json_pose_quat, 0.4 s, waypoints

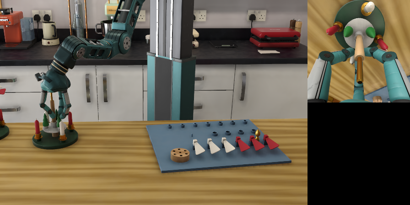R 585 95 108, 0 0 -100, -94 35 0, 20, tips 0 -19 152, 16 9 152, -16 9 152. Base. Camera 1215 1168 600, -68 -65 -35, -69 72 1
{"arm": {"position": [0.585, 0.095, 0.108], "rotation": [0.001, -0.570, 0.822, -0.003], "gripper": 0.020, "thumb": [0.000, -0.019, 0.152], "index": [0.016, 0.009, 0.152], "middle": [-0.016, 0.009, 0.152]}, "base": [0.000, 0.000, 0.000]}

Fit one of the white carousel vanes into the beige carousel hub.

{"arm": {"position": [0.588, 0.079, 0.185], "rotation": [0.000, -0.504, 0.863, -0.004], "gripper": 0.022, "thumb": [0.000, -0.018, 0.152]}}
